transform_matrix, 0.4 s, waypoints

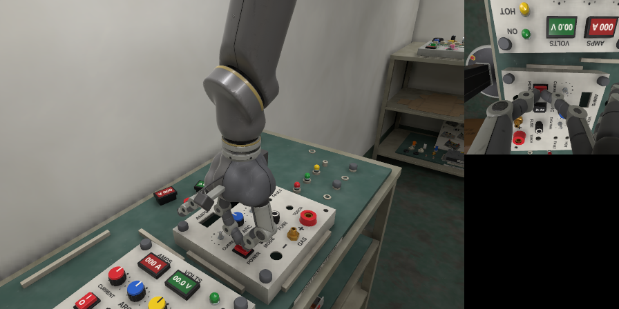R 469 181 94, 4 0 -100, 100 1 4, 0, tips 0 -14 176, 30 125 157, 0 8 179, -30 124 158. Base. Camera 179 510 501, 60 -65 -48, -75 -66 -5
matrix: -0.008 0.999 0.039 0.469 1.000 0.008 -0.002 0.181 -0.003 0.039 -0.999 0.094; gripper: 0.000; thumb: 0.000 -0.014 0.176; index: 0.030 0.125 0.157; middle: 0.000 0.008 0.179; ring: -0.030 0.124 0.158
base: 0.000 0.000 0.000

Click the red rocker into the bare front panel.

matrix: 0.001 0.999 0.039 0.469 1.000 -0.001 0.006 0.182 0.006 0.039 -0.999 0.078; thumb: 0.000 -0.008 0.174; index: 0.030 0.121 0.160; middle: 0.000 -0.002 0.174; ring: -0.030 0.121 0.160
base: 0.000 0.000 0.001
